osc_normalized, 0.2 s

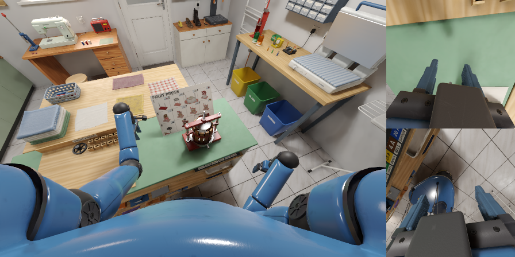R 300 -400 918, 0 0 -100, -34 -94 0, 94. L 532 366 951, -9 -5 -100, 99 9 -9, 50. Base. Camera 102 1 1672, 56 1 -83, 1 -100 0

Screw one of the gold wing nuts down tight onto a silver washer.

[0.000, 0.000, 0.000, 0.000, 0.000, 0.000, -1.00, -0.241, 0.257, -0.069, 0.015, 0.023, 0.443, -0.12, 0.000, 0.000, 0.000]
